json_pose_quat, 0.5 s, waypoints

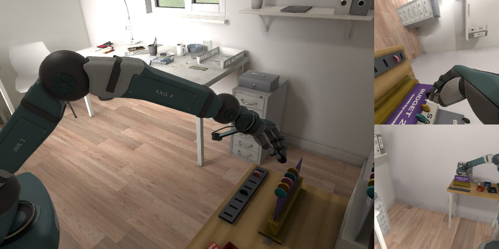R 732 -287 186, 19 -59 -79, 96 29 2, 1, tips 16 40 124, 21 56 125, 4 55 126. Base. Camera 193 -616 659, 48 70 -52, 80 -59 -5
{"arm": {"position": [0.732, -0.287, 0.186], "rotation": [0.267, 0.564, 0.759, -0.188], "gripper": 0.001, "thumb": [0.016, 0.040, 0.124], "index": [0.021, 0.056, 0.125], "middle": [0.004, 0.055, 0.126]}, "base": [0.000, 0.000, 0.000]}

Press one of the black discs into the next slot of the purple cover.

{"arm": {"position": [0.754, -0.321, 0.177], "rotation": [0.301, 0.554, 0.749, -0.203], "gripper": 0.000, "thumb": [0.016, 0.052, 0.120], "index": [0.021, 0.049, 0.123], "middle": [0.004, 0.050, 0.124]}}
